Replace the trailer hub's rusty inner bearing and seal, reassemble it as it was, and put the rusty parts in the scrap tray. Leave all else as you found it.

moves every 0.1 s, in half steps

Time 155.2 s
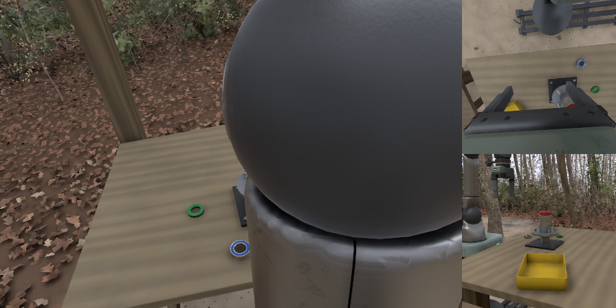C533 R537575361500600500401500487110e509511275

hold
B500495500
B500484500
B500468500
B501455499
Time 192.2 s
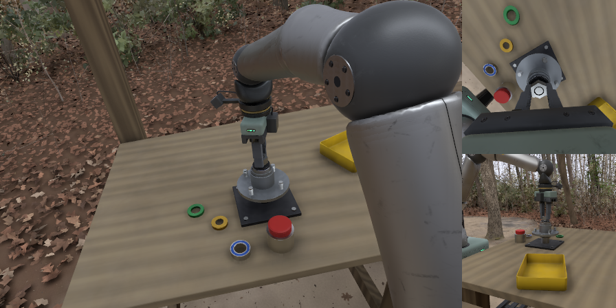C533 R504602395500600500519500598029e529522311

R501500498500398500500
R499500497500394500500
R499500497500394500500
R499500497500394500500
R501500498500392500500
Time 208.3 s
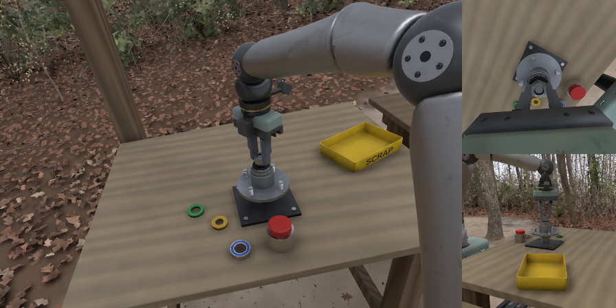C533 R504601395500600500571500430029e548525318

R500498500500394500500
R500498500500394500500
R500498500500394500500
R500498500500420500500
R500498500500462500500
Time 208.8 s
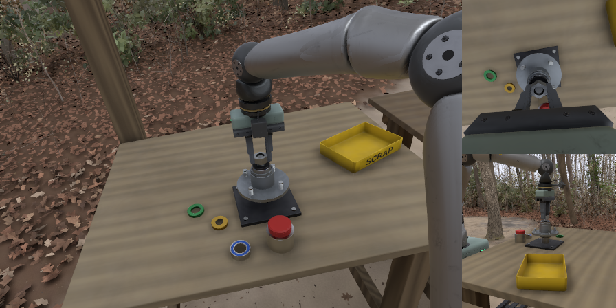C533 R504601395500600500600500509029e553527321

hold
hold
R500498500500502500517
hold
R500500500500500500500
hold
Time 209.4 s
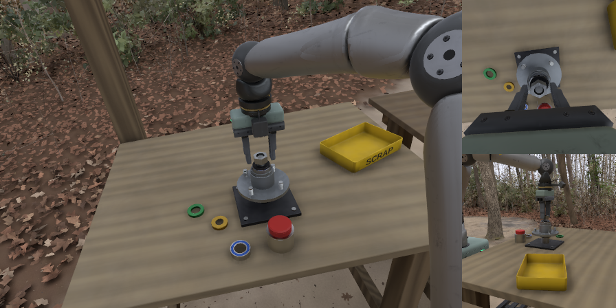C533 R504601395500600500599500510046e554527321

R500500500500506500500
R500500500500538500500
R500500500500574500500
R500500500500588500500
R498500499500590500500
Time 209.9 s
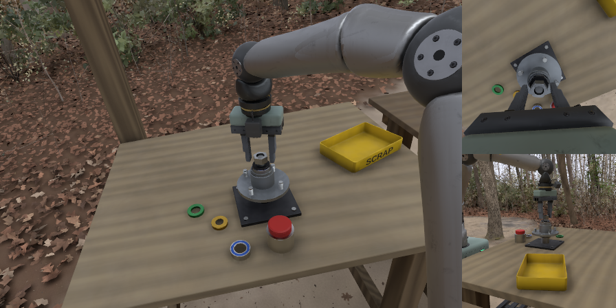C533 R504601395500600500594500465046e550526320

R500500500500590500500
R500500500500584500500
R500500500500552500500
R500500500500518500500
hold
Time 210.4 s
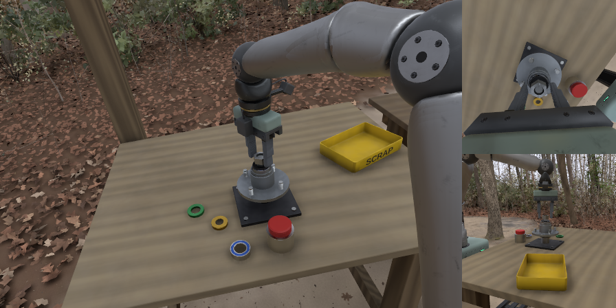C533 R503601395500600500559500419046e547525318

hold
R500500500500500500474
hold
hold
hold
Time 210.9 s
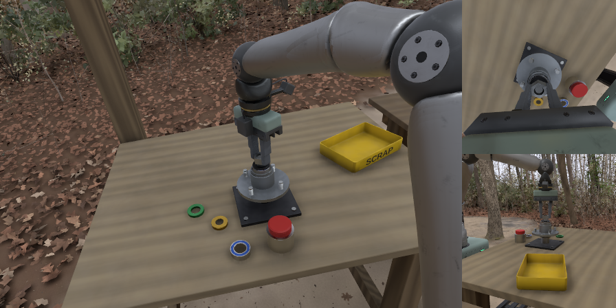C533 R504601395500600500558500419029e547525318

R501500498500496500500
R501500498500484500500
R501500498500472500500
R500496500500480500500
R500492500
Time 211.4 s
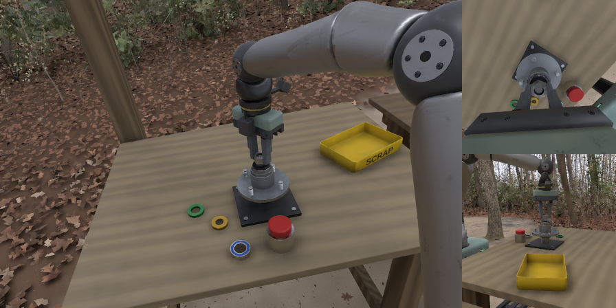C533 R504601395500600500569500428029e547525318

R498494499500498500500
hold
R500500500
hold
R500496500
R500484500
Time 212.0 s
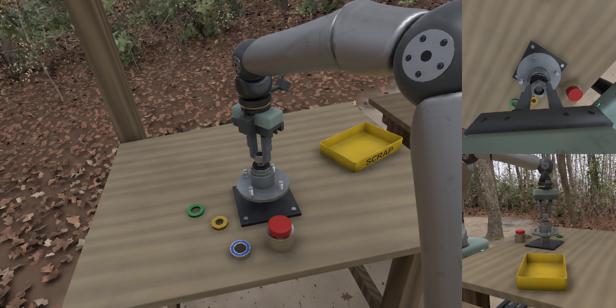C533 R504599395500600500570500428029e547525318

R497472501
R488464504500496500500
R475468510500492500500
R449496519500492500500e483524537
R425526527500492500500e471538555
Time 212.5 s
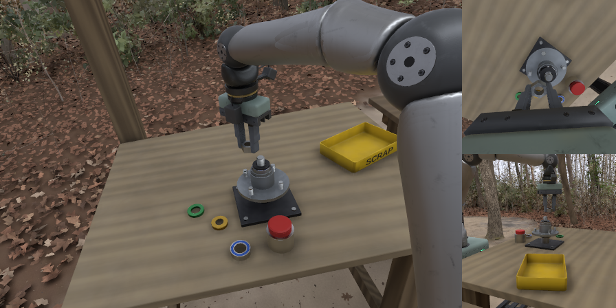C533 R495594398500600500573500432029e545527321

R418550530500490500500
R422562528500490500500
R432572527502490501500
R437580523502490501500
R449586519502492501500
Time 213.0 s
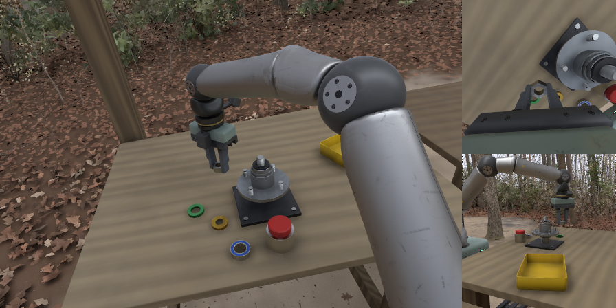C533 R477611405500600500579500439029e534540336

R459592516500492500500
R475586510500490500500
R488574504502490501500
R497550501
R500526500
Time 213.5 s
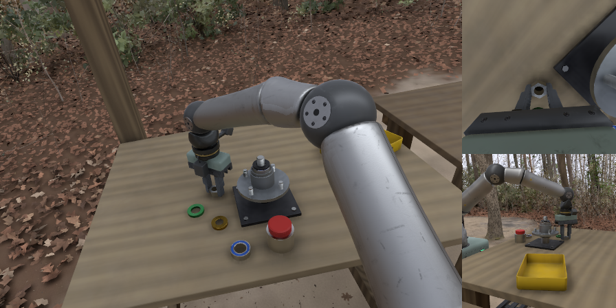C533 R471633407500600500583500445029e530549343

R500510500
hold
R500500500
hold
R500500500500500500517
hold
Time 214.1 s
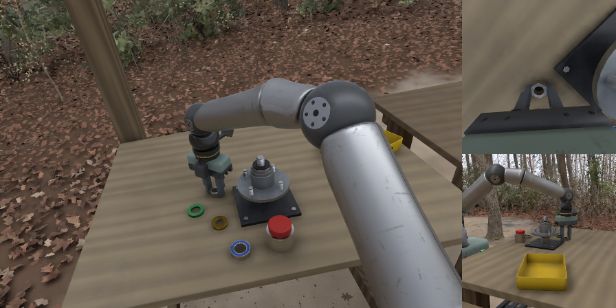C533 R471634407500600500583500445045e530549343

hold
hold
R500498500500502500500
R500486500500508500500
R501468498500516500500
R509440497500520500500
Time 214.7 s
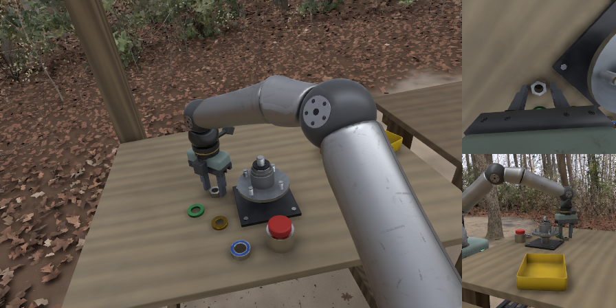C533 R471630407500600500580500439046e529548342

R520416494500522500500
R535410487500522500500
R545414482498522499514
R556418480498522499500
R562424478500522500500
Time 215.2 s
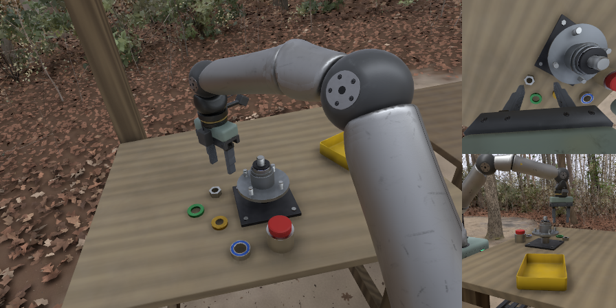C533 R481607403500600500565500424060e535536332

R569432476500522500500
R572442473498522499500
R571466475498522499500
R563492477500522500500
R547526483500522500500
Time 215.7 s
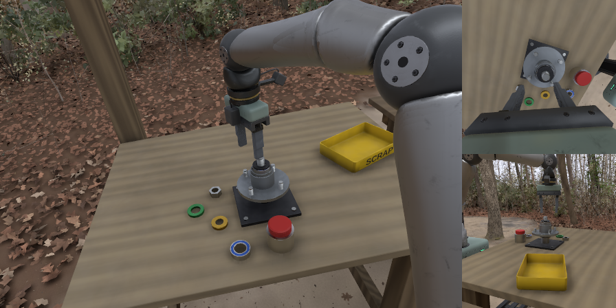C533 R500595397500600500547500412060e544525318

R528550490498520499500
R512548496498514499500
R504530498500506500500
R498512499
hold
